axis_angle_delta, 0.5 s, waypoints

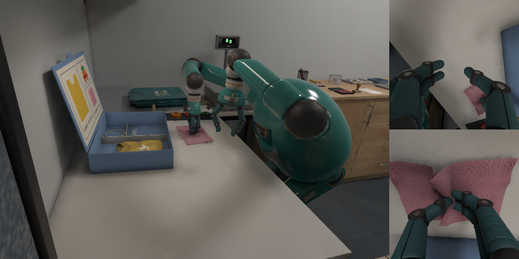R 456 -99 777, 0 0 -100, -7 100 0, 0, tips 0 -12 145, 12 3 146, -12 2 146. L 409 170 901, 9 1 -100, 88 -47 7, 35, tips 0 27 145, 12 -26 146, -12 -26 146. Base. Camera 732 903 1243, -25 -88 -40, -97 26 4

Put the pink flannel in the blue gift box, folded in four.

right position: 0.0 0.0 2.7; rotation: 0.24 0.97 0.02 0.1; thumb: 0.0 3.0 -1.9; index: 0.0 -2.4 -1.4; middle: 0.0 -2.3 -1.4
left position: 0.0 0.0 0.0; gripper: 3.5; thumb: 0.0 0.1 0.0; index: 0.0 0.0 0.0; middle: 0.0 0.0 0.0
base: 0.0 0.0 0.0
